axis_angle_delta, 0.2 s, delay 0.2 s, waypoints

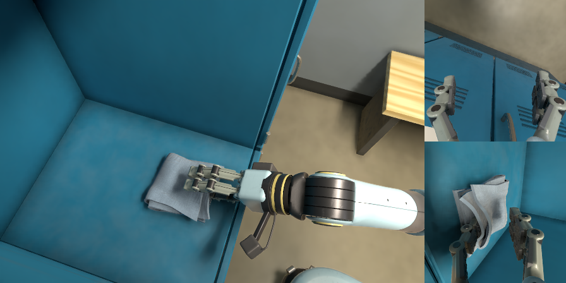R 537 -315 1057, 82 -29 -50, 47 -16 87, 44. L 501 241 879, 0 0 -100, 0 100 0, 104. Camera 540 -108 1636, -5 -46 -89, -100 4 3

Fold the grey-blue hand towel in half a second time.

right position: -1.0 -0.3 0.6; rotation: -0.39 -0.92 0.00 6.4
left position: 0.0 0.0 0.0
